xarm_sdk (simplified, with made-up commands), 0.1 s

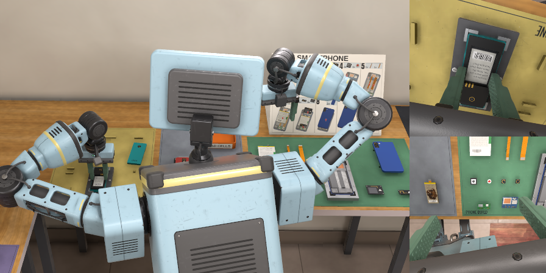R 328 -281 244, 0 0 -100, 0 -100 0, 110. L 406 283 42, 0 0 -100, 23 97 0, 33. Base. Camera -1095 317 1370, 76 -20 -62, -24 -97 2
right.set_servo_cartesian([327.6, -281.2, 244.1, -180.0, -0.1, 0.0])
right.set_gripper_position(850)
left.set_servo_cartesian([406.4, 283.3, 42.5, -180.0, 0.2, 166.8])
left.set_gripper_position(257)
base.move(0.0, 0.0, 0.0)

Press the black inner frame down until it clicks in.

right.set_servo_cartesian([328.7, -280.8, 243.8, -180.0, 0.0, 0.0])
left.set_servo_cartesian([405.8, 284.1, 29.0, -179.9, -0.2, 166.7])
base.move(-0.2, 0.0, 0.0)
